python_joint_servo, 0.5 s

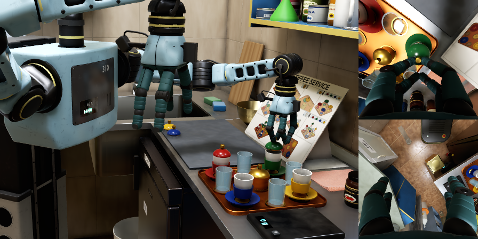R joints 149 52 -123 99 125 -102 -50, 423 -266 334, 0 0 -100, 0 100 0, 112, tips 19 -66 131, 19 66 131, -19 66 131, -19 -66 131. L joints 69 52 -55 79 -107 105 90, 540 356 127, 0 0 -100, 36 93 0, 7, tips 19 12 131, 19 -11 131, -19 -3 131, -19 8 131. Torso joints 735. Base. Camera 710 -939 526, -35 90 -27, 93 37 3
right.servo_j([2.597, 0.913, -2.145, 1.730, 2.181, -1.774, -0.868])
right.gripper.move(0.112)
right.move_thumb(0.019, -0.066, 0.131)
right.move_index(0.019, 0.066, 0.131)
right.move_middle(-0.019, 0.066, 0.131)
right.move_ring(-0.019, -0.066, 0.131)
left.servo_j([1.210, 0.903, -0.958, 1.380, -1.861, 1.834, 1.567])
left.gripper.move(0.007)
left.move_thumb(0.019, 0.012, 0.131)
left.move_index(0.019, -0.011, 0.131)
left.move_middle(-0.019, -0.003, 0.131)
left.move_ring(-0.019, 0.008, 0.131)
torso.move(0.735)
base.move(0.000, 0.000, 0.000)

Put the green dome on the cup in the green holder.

left.servo_j([1.189, 0.900, -0.965, 1.378, -1.868, 1.807, 1.567])
left.gripper.move(0.000)
left.move_thumb(0.019, 0.005, 0.128)
left.move_index(0.019, 0.001, 0.125)
left.move_middle(-0.019, 0.009, 0.124)
left.move_ring(-0.019, -0.004, 0.125)
